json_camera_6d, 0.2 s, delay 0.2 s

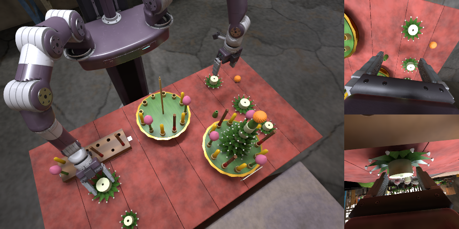R -303 312 784, 47 82 33, 78 -56 29, 76. L 249 -223 858, 0 46 89, 86 -45 23, 94. Base. Camera 1662, 0 -47 -89
{"right": {"position": [-0.303, 0.312, 0.784], "rotation": [-0.419, -0.124, 0.899, 0.780, -0.557, 0.287], "gripper": 0.076}, "left": {"position": [0.249, -0.223, 0.858], "rotation": [-0.502, -0.766, 0.403, 0.865, -0.446, 0.229], "gripper": 0.094}, "base": [0.000, 0.000, 0.000]}

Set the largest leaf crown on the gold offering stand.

{"right": {"position": [-0.303, 0.313, 0.786], "rotation": [-0.419, -0.125, 0.900, 0.781, -0.555, 0.286], "gripper": 0.036}, "left": {"position": [0.249, -0.223, 0.858], "rotation": [-0.502, -0.765, 0.403, 0.865, -0.446, 0.229], "gripper": 0.094}, "base": [0.000, 0.000, 0.000]}
